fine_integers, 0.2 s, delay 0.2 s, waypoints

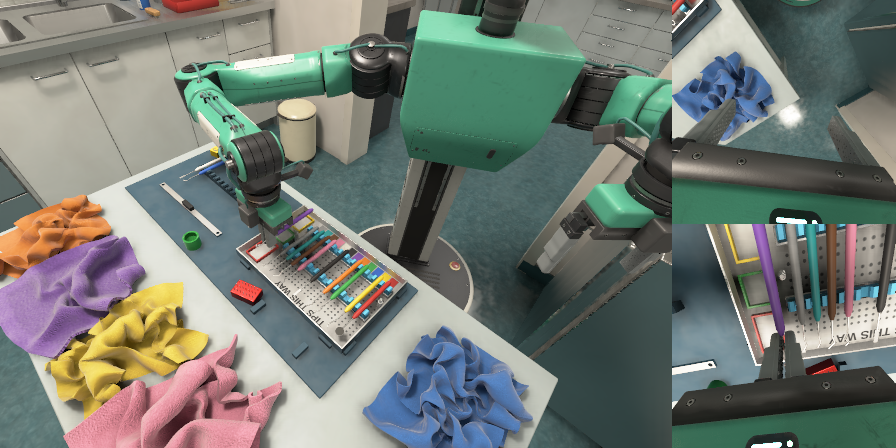R 470 -376 63, 0 0 -100, 51 86 0, 4. L 540 127 251, 0 1 -100, -25 97 1, 110. Base. Camera 883 -165 598, -67 -12 -73, -22 97 5
46959,-37606,6280,-8278,-30289,2,427,53998,12708,25100,3944,-31133,-96,11000,0,0,0

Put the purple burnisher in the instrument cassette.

49928,-33089,6259,-8186,-30351,3,495,53983,12740,25120,3947,-31127,-84,11000,-5,5,0
